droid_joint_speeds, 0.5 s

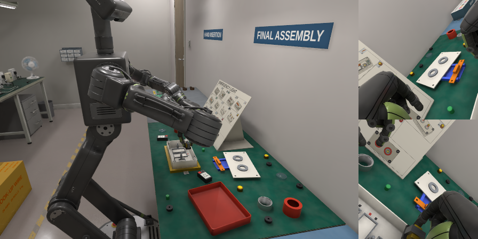R joints 70 32 -101 138 26 -96 101, 331 -61 104, 0 0 -100, 100 9 0, 7, tips 15 32 124, 16 65 125, 6 45 64, -10 43 56, -22 41 52. L joints 45 62 -69 128 41 -35 34, 406 107 127, 15 -29 -95, -71 63 -30, 7, tips 15 -31 125, 15 -62 125, 6 -44 74, -10 -40 66, -21 -39 60. Torso joints 458. Base. Camera 138 -908 564, 17 91 -37, 98 -19 -1

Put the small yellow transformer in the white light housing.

[-0.19, -0.21, -0.07, -0.12, -0.15, -0.22, 0.23, 1.00, 0.000, 0.000, 0.000, 0.000, 0.000, 0.000, 0.000, 0.000, 0.000, 0.000, 0.000, 0.000, 0.000, 0.000, 0.000, 0.00, 0.00, 0.00, 0.00, 0.00, 0.00, 0.00, 0.93, 0.000, 0.000, 0.000, 0.000, 0.000, 0.000, 0.000, 0.000, 0.000, 0.000, 0.000, 0.000, 0.000, 0.000, 0.000, 0.000, 0.000, 0.000, 0.000]
